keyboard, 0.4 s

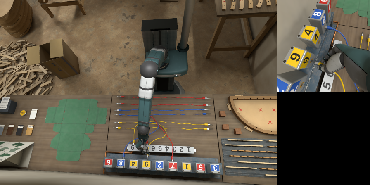R -114 1234 59, 47 66 -59, -80 60 3, 2, tips 16 36 125, 16 59 126, 6 45 63. Base. Camera 1388, -13 92 37, 99 14 0

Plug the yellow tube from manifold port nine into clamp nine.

> r1 s8 x2 thumb 2 11 -5 index 2 -10 -5
